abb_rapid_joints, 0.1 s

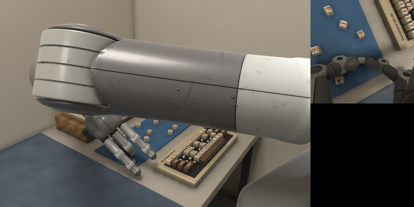R joints -56 81 -65 79 14 85 154, 619 72 25, -18 -53 -83, -98 11 14, 10, tips 0 -18 158, 30 113 166, 0 15 160, -30 113 166. Torso joints 812. Camera -16 405 497, 76 -51 -41, -56 -83 0
MoveAbsJ [-55.6,80.6,-64.8,78.9,14.1,85.1,153.9], vmax, fine, tool0;
g_MoveTo 9.9;
Set_thumb [0.0,-18.4,157.5];
Set_index [30.3,113.0,166.4];
Set_middle [0.0,14.8,159.7];
Set_ring [-30.3,113.0,166.1];
Set_torso [812.2];

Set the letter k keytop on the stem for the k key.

MoveAbsJ [-55.8,79.9,-65.1,79.1,13.4,85.7,153.5], vmax, fine, tool0;
g_MoveTo 6.8;
Set_thumb [0.0,-17.1,157.0];
Set_index [30.3,112.0,166.4];
Set_middle [0.0,13.2,158.6];
Set_ring [-30.3,110.6,167.9];
